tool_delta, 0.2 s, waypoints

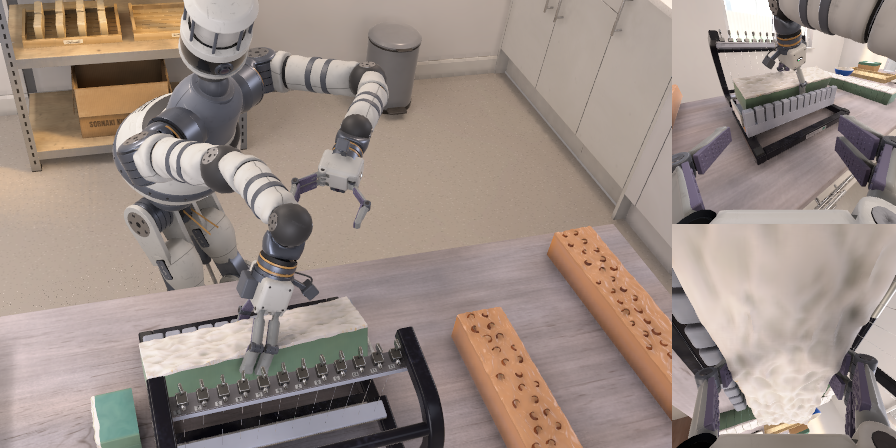R -69 997 778, -27 88 -39, 33 -30 -89, 93. L 51 955 1072, -27 24 -93, -96 -2 28, 120. Camera 1122, 5 67 74, 100 -8 0

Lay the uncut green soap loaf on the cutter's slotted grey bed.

R501502494495494505490 L503503497501500500501
